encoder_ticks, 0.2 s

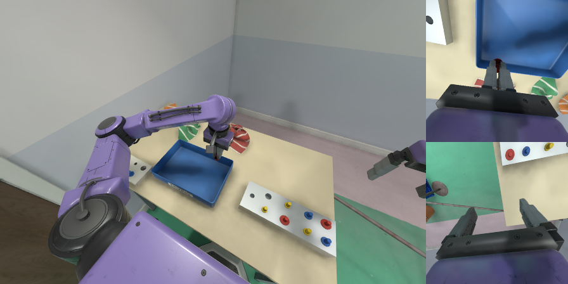R joints 152 47 34 96 -22 -102 59, 498 -312 1038, 0 0 -100, 0 100 0, 94. L joints 80 53 110 119 -42 -131 112, 430 182 935, 0 0 -100, 0 100 0, 9. Torso joints 672. Base. Head 28 48. Camera 120 37 1387, 59 31 -74, 47 -88 0
3776,2580,2435,3145,1801,892,2722,94,2960,2655,3302,3403,1571,561,3325,9,672,0,0,2048,2367,2595

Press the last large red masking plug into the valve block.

3772,2584,2434,3150,1793,900,2721,94,2963,2544,3281,3381,1547,569,3405,0,677,0,0,2048,2367,2595
